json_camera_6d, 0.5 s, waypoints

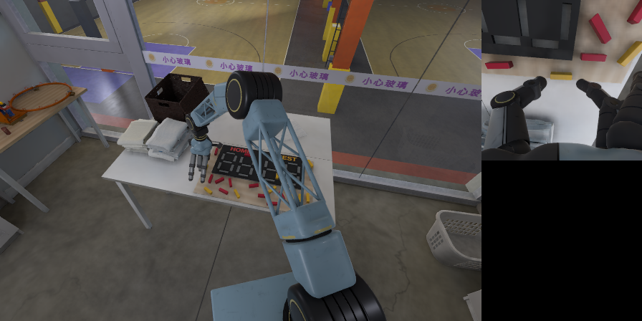R -189 12 1178, 0 68 73, -21 72 -67, 57, tips 0 -41 176, 30 125 157, 0 39 178, -30 125 157. Camera 929, 0 -68 -73
{"arm": {"position": [-0.189, 0.012, 1.178], "rotation": [0.979, 0.152, -0.138, -0.205, 0.716, -0.667], "gripper": 0.057, "thumb": [0.000, -0.041, 0.176], "index": [0.030, 0.125, 0.157], "middle": [0.000, 0.039, 0.178], "ring": [-0.030, 0.125, 0.157]}}

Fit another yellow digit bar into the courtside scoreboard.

{"arm": {"position": [-0.187, 0.031, 1.197], "rotation": [0.980, 0.146, -0.131, -0.197, 0.717, -0.669], "gripper": 0.057, "thumb": [0.000, -0.041, 0.176], "index": [0.030, 0.125, 0.157], "middle": [0.000, 0.039, 0.178], "ring": [-0.030, 0.125, 0.157]}}
